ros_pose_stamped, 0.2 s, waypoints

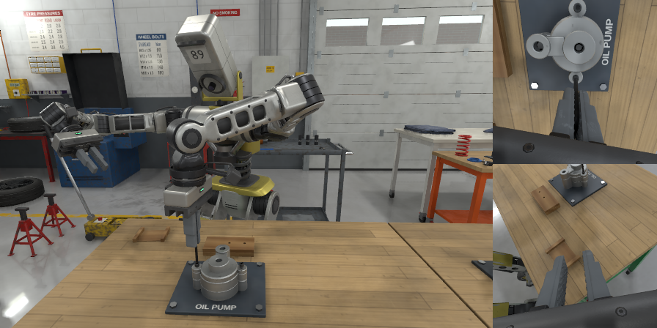R 470 -132 212, 0 77 -64, 100 0 0, 21. L 533 238 120, 0 0 -100, 98 22 0, 5. Base. Camera 911 562 404, -85 -45 -26, -47 88 -1
right_pose: {position: {x: 0.4701, y: -0.1315, z: 0.2121}, orientation: {x: -0.642, y: -0.640, z: -0.300, w: 0.298}}
right_gripper: {position: 0.0205}
left_pose: {position: {x: 0.5325, y: 0.2375, z: 0.1204}, orientation: {x: 0.624, y: 0.781, z: 0.000, w: 0.001}}
left_gripper: {position: 0.0046}
base: {forward: 0.0000, left: 0.0000, turn_left: 0.000}

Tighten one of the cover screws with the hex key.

right_pose: {position: {x: 0.4699, y: -0.1312, z: 0.2118}, orientation: {x: -0.642, y: -0.640, z: -0.300, w: 0.298}}
left_pose: {position: {x: 0.5323, y: 0.2376, z: 0.1203}, orientation: {x: 0.626, y: 0.780, z: 0.000, w: 0.000}}
left_gripper: {position: 0.0000}
